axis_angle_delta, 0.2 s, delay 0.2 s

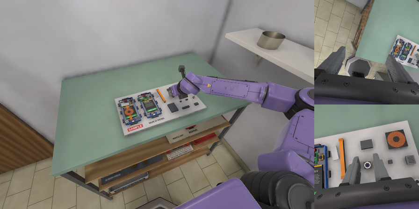R 579 -310 40, 63 0 -77, 0 -100 0, 31. L 506 339 384, 28 -18 -94, 17 -96 23, 94. Base. Head -22 48. Camera 123 -29 528, 62 -25 -74, -37 -93 0

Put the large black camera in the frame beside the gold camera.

right position: 0.0 0.0 0.1; gripper: 1.4
base: 0.0 0.0 0.0
